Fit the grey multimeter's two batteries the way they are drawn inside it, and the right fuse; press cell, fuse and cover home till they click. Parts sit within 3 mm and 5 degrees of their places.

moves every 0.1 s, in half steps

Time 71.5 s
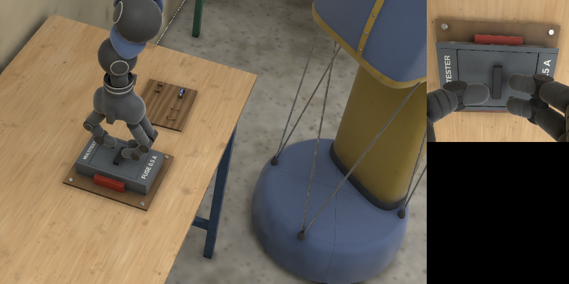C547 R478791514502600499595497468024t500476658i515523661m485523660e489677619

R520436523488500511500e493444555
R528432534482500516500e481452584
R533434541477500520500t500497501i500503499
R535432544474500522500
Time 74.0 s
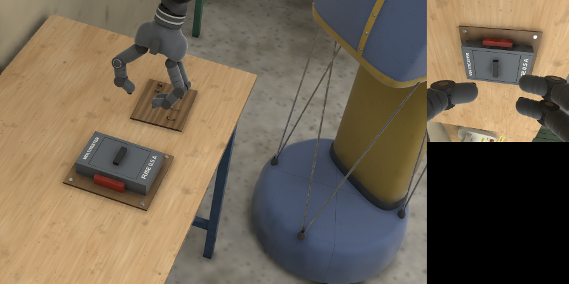C547 R488767528477593471593512467045t500466659i515533660m485533660e484657654

done
